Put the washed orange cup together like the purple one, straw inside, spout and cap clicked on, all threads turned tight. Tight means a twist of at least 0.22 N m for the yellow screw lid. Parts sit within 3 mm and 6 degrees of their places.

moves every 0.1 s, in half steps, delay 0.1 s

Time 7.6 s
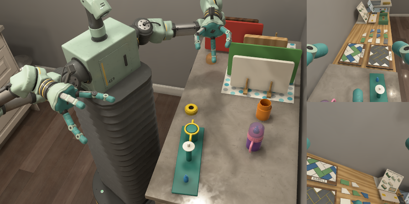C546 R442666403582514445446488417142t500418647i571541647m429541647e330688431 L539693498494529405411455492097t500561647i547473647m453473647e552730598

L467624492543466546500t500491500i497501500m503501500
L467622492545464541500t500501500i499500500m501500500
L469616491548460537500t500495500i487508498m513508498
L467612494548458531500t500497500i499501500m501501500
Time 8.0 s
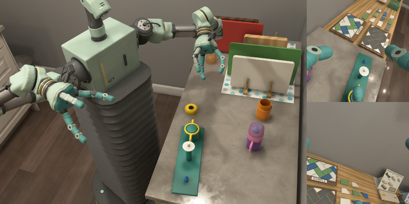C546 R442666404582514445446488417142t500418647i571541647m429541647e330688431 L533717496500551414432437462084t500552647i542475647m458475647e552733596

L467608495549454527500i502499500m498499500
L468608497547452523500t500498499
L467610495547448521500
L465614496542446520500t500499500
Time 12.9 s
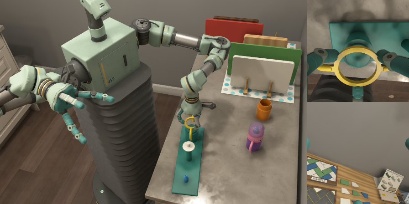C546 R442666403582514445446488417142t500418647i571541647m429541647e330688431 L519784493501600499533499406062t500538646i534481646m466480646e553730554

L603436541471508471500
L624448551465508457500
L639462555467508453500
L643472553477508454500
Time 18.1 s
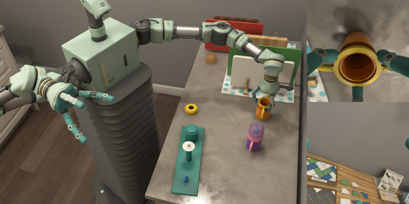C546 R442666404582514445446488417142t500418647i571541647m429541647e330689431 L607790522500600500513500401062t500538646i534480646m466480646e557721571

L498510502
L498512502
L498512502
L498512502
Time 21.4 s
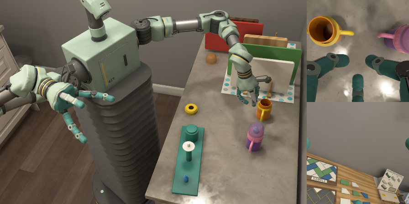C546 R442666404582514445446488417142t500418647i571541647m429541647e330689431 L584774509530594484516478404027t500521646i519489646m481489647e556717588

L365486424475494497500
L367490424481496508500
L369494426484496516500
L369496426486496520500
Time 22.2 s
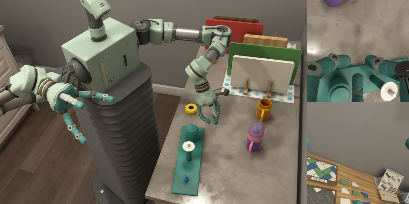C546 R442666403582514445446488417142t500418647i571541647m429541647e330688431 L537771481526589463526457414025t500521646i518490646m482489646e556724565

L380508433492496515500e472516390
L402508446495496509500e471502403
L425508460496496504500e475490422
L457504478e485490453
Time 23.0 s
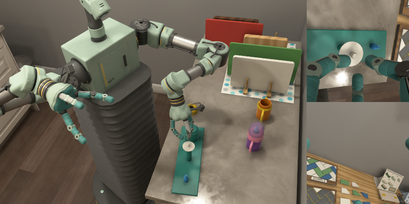C546 R442666403582514445446488417142t500418647i571541647m429541647e330688431 L510774465518589459534455418025t500521646i518490646m482489646e549726539

hold
L498498502
L500502500
L503514494500500502500
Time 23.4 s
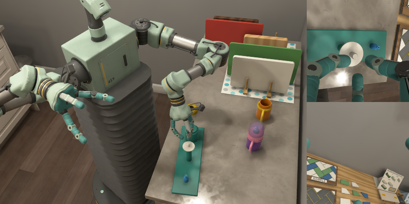C546 R442666403582514445446488417142t500418647i571541647m429541647e330688431 L510774465518589458534455417025t500521646i518490646m482489646e549726539

L507526489e498510498
L509536489498500502500e498510500
L507538493e498510500
L504536498
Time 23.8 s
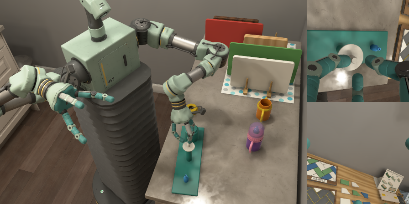C546 R442666403582514445446488417142t500418647i571541647m429541647e330688431 L511778463517589458534455417025t500521646i518490646m482489646e549727539

L500528502t500495500i496502500m504503500
L498516502
Lt500495500i496502500m504503500
Lt500495500i496502500m504502500
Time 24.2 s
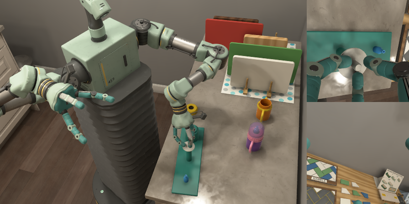C546 R442666403582514445446488417142t500418647i571541647m429541647e330688431 L512784463517589458534455418019t500517647i516491646m485491647e549730540

Lt500495500i496502500m504502500
Lt500495500i496502500m504502500
Lt500501500i501500500m504502500
Lt500498499i498501499m502501499
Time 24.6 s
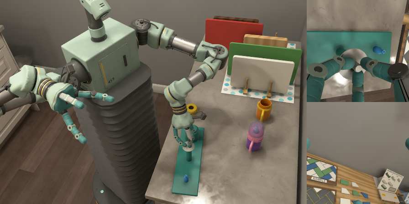C546 R442666403582514445446488417142t500418647i571541647m429541647e330688431 L511784462517589458534455418010t500513647i512493647m489494647e549730540

Lt500494497i494504497m506503497
Lt500491496i490505495m507504495
Li492505496m507504496
Lt500493497
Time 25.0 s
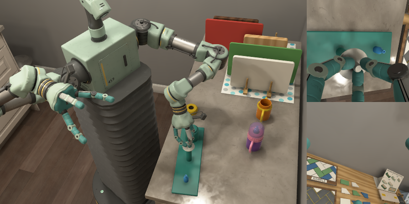C546 R442666403582514445446488417142t500418647i571541647m429541647e330688431 L511784462517589458534455418009t500512647i512493646m490494646e549730540

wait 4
L500498504
L502498504
hold
hold
hold
L500478504
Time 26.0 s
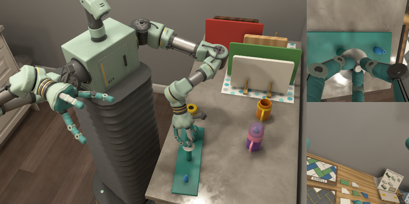C546 R442666403582514445446488417142t500418647i571541647m429541647e330688431 L512784463517589458534455418009t500512647i512493646m490494646e549730540

L500458504
L500436502
L498428502
L498420502
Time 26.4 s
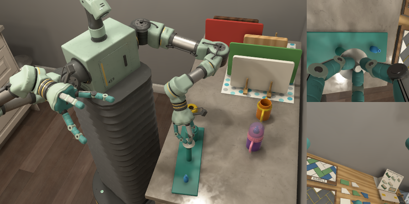C546 R442666403582514445446488417142t500418647i571541647m429541647e330688431 L512777463517589458534455418009t500512647i512493646m490494646e549726540

L500418504
L511422511500498502500
L528432521498494502500
L561450542498486504500
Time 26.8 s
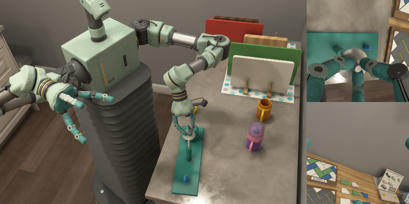C546 R441666403582514445446488417142t500418647i571541647m429541647e330688431 L513763463517589458535455418008t500512647i512493646m490494646e550717539

L593466562498478504500
L615480578498470502500
L624486583500468498500
L624490583501466494500
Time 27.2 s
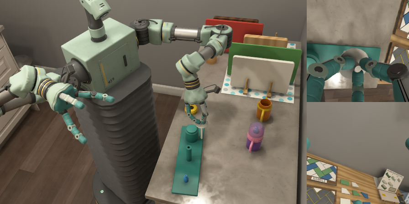C546 R442666403582514445446488417142t500418647i571541647m429541647e330688431 L529758474521589460547455424008t500511647i512493646m490494646e555713553

L625492581503466492500
L623494581503466492500
L625494581503466492500
L626496583501466494500
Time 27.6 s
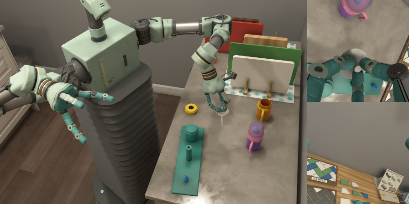C546 R442666403582514445446488417142t500418647i571541647m429541647e330689431 L552757488532589466560453435008t500511647i512493646m490494646e557712571

L626498583502466496500
L626500583502468496500
L625500581502468498500
L625502581502468500500
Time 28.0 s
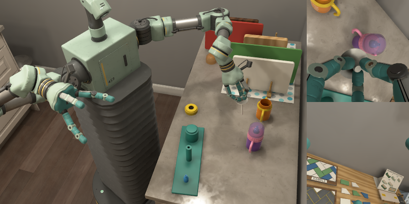C546 R442666404582514445446488417142t500418647i571541647m429541647e330689431 L575757502540588475571453447008t500511647i512493646m490494646e556712586

L623504579500468502500
L617508578498470504500
L606512571496474504500
L582516555494480505500
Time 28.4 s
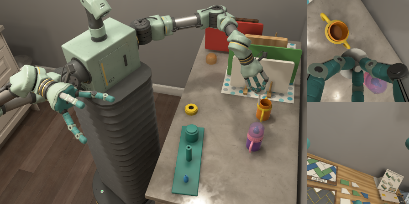C546 R442666404582514445446488417142t500418647i571541647m429541647e330688431 L597758516542589483580454462008t500511647i512493646m490494646e555713594

L554516536496486502500
L526512519
L509504509t501494497i491505495m507503496
hold
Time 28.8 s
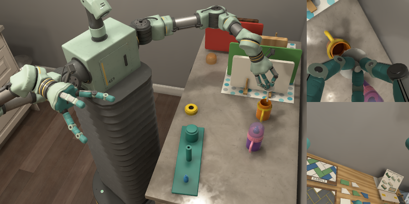C546 R442666404582514445446488417142t500418647i571541647m429541647e330688431 L607761523542589484584455469008t500511647i512493646m490494646e554715596

hold
hold
hold
L498498500498500500500
L498506500500500498500
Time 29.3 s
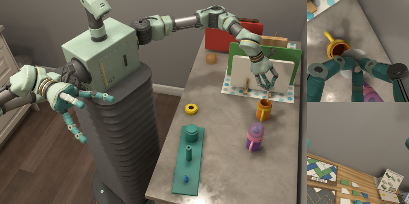C546 R442666404582514445446488417142t500418647i571541647m429541647e330688431 L607761523542589485584455469008t500511646i512493646m490494646e554715597

L498522500502500496500
L496544500
L498564498504500496500
L498576500
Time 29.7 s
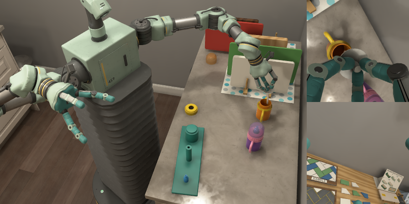C546 R442666404582514445446488417142t500418647i571541647m429541647e330688431 L607766522544589485583454469008t500511646i512493646m490494646e554716597

L498578500
L498570502
L498554500
L498534500
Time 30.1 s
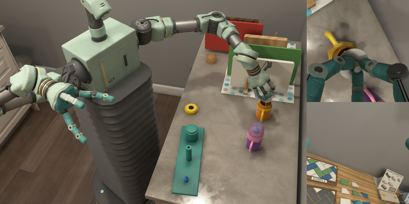C546 R442666404582514445446488417142t500418647i571541647m429541647e330688431 L607780522545588486583453469008t500511646i512493646m490494646e554722596

hold
hold
L498498502
hold
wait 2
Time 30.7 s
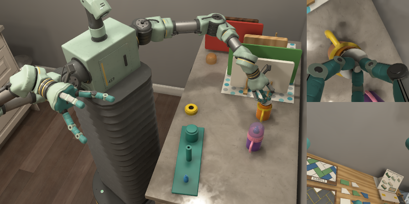C546 R442666404582514445446488417142t500418647i571541647m429541647e330688431 L607783522545588486583453469008t500511646i512493646m490494646e554725596

L498498502500500498500
L498502502
L496506502
L496510502
L498510502
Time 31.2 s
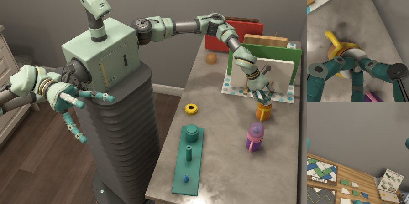C546 R442666404582514445446488417142t500418647i571541647m429541647e330688431 L607784522546588486582452469008t500511646i512493646m490494646e554725596

L498510502
L498508502t501495498i491506495m506503497
hold
L498496502t501493497i490506495m507503497
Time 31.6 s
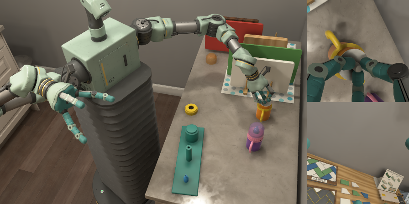C546 R442666404582514445446488417142t500418647i571541647m429541647e330688431 L607786522546588486582452469008t500512647i511494646m490495646e553726596

Lt501492496
Lt501492496
Lt501492496
hold
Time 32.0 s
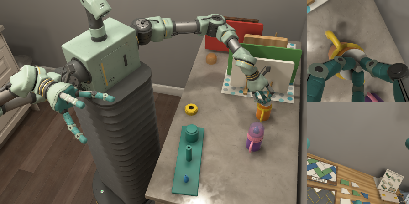C546 R442666404582514445446488417142t500418647i571541647m429541647e330688431 L607786522545588486582453469008t500512647i511494646m490495646e553726596

hold
Lt501494497i493504496m505502497
L498496500t500498499i498501499m502501499
Lt500501500i501500500m499500500
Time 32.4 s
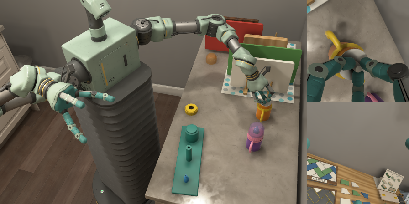C546 R442666404582514445446488417142t500418647i571541647m429541647e330688431 L607786522545588486582453469009t500512647i511494646m489495646e553726596

L498492500t500502500i502499500m498499500
L498474502t500503500i503498500m497498500
L490452503498498500500t500500499i499500500m500499500
L459446510492486501500t500506500i504497500m496497500
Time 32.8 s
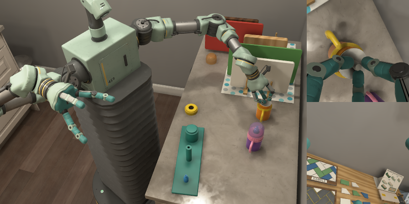C546 R442666404582514445446488417142t500418647i571541647m429541647e330688431 L607783522546588486582452469014t500515647i514492646m487493646e554725596

L417458517486474503500t500514500i512493500m488493500
L380476525479462506500t500521500i519489500m481489500
L358490529473458511500t500524500i523487501m477487501
L348502531471454515500t500518500m482489501
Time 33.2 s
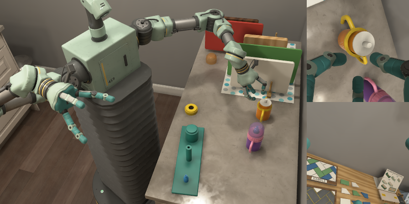C546 R442666404582514445446488417142t500418647i571541647m429541647e330689431 L592777525546588485587452487047t500533647i527484646m474485646e552722602

L344510531472454519500i510494500
L346518529476452523500
L350522530481452528500
L360528527490452537500
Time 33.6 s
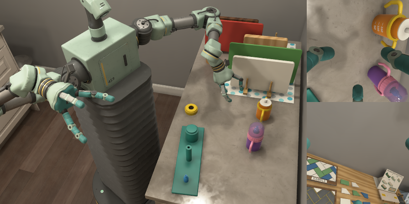C546 R442666404582514445446488417142t500418647i571541647m429541647e330688431 L565779530541590483591463520077t500546647i540477647m460477647e549724610

L372532524501454548500e506518481
L384536521510456555500e509522469
L391540518516458555500e510526467
L392548520513458545500
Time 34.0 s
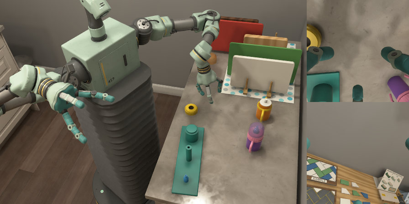C546 R442666404582514445446488417142t500418647i571541647m429541647e330688431 L542785535518598492588488545077t500546647i541476647m459476647e549727608

L393554520509458531500
L407552518506464517500
L433540515503472508500
L463524510500484502500
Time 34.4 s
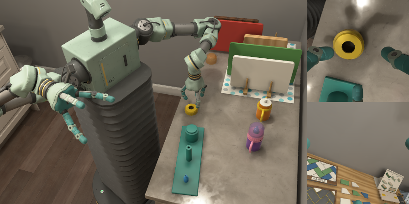C546 R442666404582514445446488417142t500418647i571541647m429541647e330688431 L524794538501600500576499565077t500546647i541476647m459476647e549735604

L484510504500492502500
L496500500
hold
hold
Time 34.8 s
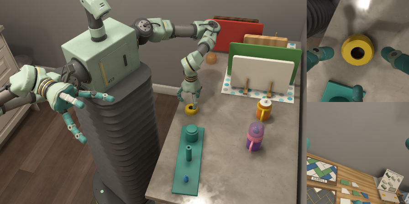C546 R442666404582514445446488417142t500418647i571541647m429541647e330688431 L521797539500600500572500569077t500546647i541476647m459476647e548738603

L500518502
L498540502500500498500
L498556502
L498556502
